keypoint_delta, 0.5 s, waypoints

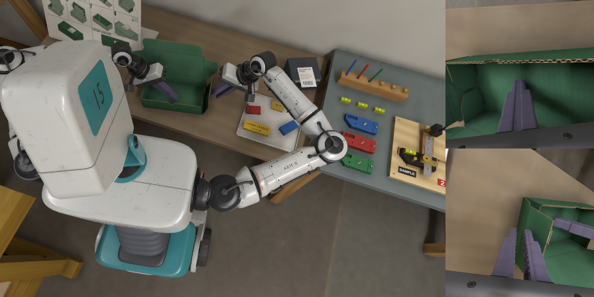R 18 845 546, -50 85 14, -86 -51 6, 12. L -147 912 572, 54 84 -5, -83 54 10, 0. Base. Camera 929, 4 93 36, 100 -5 0

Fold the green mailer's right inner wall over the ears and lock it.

R422510510587527490517521498 L501511500496502499496502499 B500500500
